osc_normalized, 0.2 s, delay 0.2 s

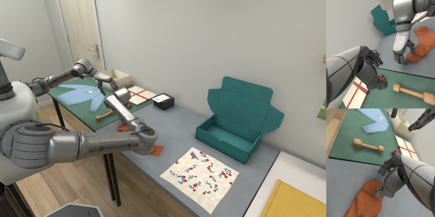R 541 168 42, -4 -10 -99, 35 93 -11, 53, tips 13 16 134, 25 85 135, 7 85 136, -11 86 131. L 543 324 173, 14 -11 -98, -78 60 -18, 56, tips 13 -14 134, 24 -86 135, 7 -87 135, -11 -87 132. Base. Camera 131 -784 724, 53 68 -51, 79 -61 1

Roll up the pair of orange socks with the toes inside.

[-0.005, -0.007, -0.029, 0.000, 0.000, 0.000, 0.23, 0.002, 0.013, 0.000, 0.000, -0.018, 0.000, 0.000, -0.019, 0.000, 0.000, -0.018, 0.000, 0.000, 0.000, 0.000, 0.000, 0.000, 0.000, -0.08, 0.000, 0.000, 0.000, 0.000, 0.000, 0.000, 0.000, 0.000, 0.000, 0.000, 0.000, 0.000, 0.000, 0.000, 0.000]
